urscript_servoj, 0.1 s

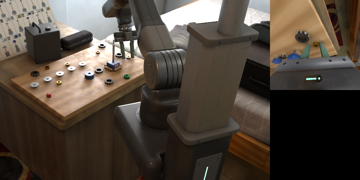R joints 4 71 52 -1 81 -2, 625 -109 40, -42 1 -91, -2 -100 0, 35. Torso joints 453. Base. Camera -689 450 797, 75 -35 -55, -38 -92 6
servoj([0.0691, 1.2469, 0.9113, -0.0208, 1.4205, -0.0422])
rq_move(174)
set_torso([0.453])
set_base([0.000, 0.000, 0.0000])

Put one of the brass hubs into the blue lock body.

servoj([0.0684, 1.2487, 0.9097, -0.0206, 1.4204, -0.0415])
rq_move(255)
set_base([0.000, 0.000, 0.0004])
